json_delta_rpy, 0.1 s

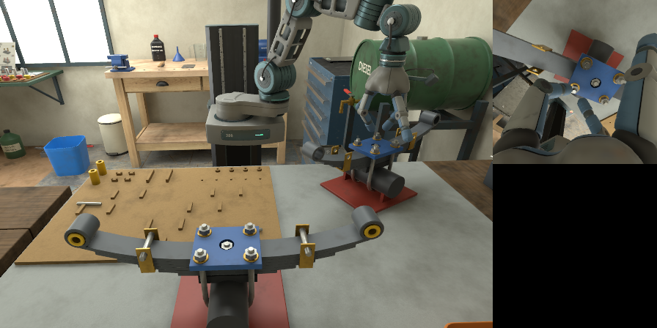R 436 410 187, 0 0 -100, 12 -99 0, 22, tips 0 -20 157, 124 0 138, 0 20 157, -124 0 138. Base. Camera 1216 36 487, -89 1 -46, 2 100 -2

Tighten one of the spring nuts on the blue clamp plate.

{"arm": {"position": {"x": 11.0, "y": -5.0, "z": -0.1}, "rotation": {"roll": 0.0, "pitch": 0.2, "yaw": 6.5}}}
